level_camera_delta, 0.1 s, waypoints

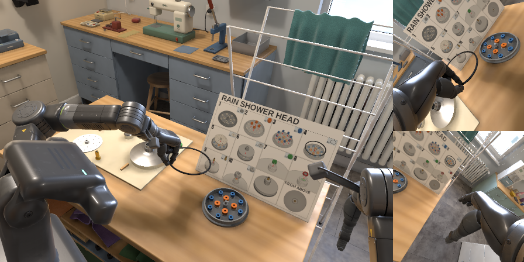R 330 493 373, 0 100 0, 55 0 84, 96, tips 15 -12 123, 21 106 124, 4 106 125, -13 107 122, -28 104 102. L -68 631 704, 0 100 0, -85 0 -53, 0, tips 15 -40 124, 16 -54 126, 7 -45 62, -10 -42 56, -22 -42 51. Base. Camera 748, 2 58 81, 100 -3 0

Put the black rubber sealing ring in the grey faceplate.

R499500501500500500500 L548500456500508500500t502489496i502512495m500501501r500501501l501501501 B500500500
